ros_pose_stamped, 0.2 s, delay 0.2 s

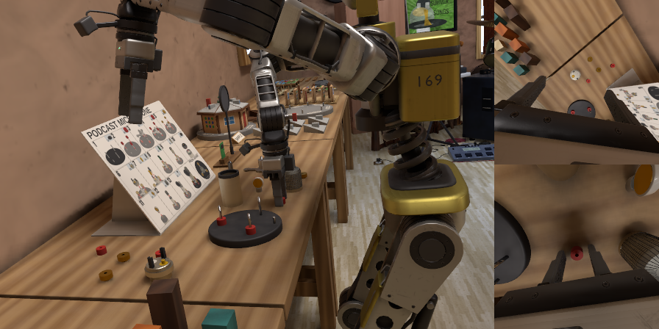R 283 -49 835, 0 0 -100, 0 -100 0, 42. L 444 323 1148, 22 17 -96, 62 -79 0, 110. Base. Camera 29 1023 1256, 28 -92 -28, -96 -26 -13
right_pose: {position: {x: 0.2826, y: -0.0490, z: 0.8349}, orientation: {x: -1.000, y: -0.001, z: 0.002, w: 0.002}}
right_gripper: {position: 0.0424}
left_pose: {position: {x: 0.4438, y: 0.3229, z: 1.1484}, orientation: {x: -0.936, y: -0.324, z: -0.130, w: 0.044}}
left_gripper: {position: 0.1100}
base: {forward: 0.0000, left: 0.0000, turn_left: 0.000}

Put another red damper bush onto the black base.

right_pose: {position: {x: 0.2825, y: -0.0496, z: 0.8340}, orientation: {x: -1.000, y: -0.001, z: 0.002, w: 0.002}}
right_gripper: {position: 0.0144}
left_pose: {position: {x: 0.4437, y: 0.3228, z: 1.1484}, orientation: {x: -0.936, y: -0.324, z: -0.130, w: 0.044}}
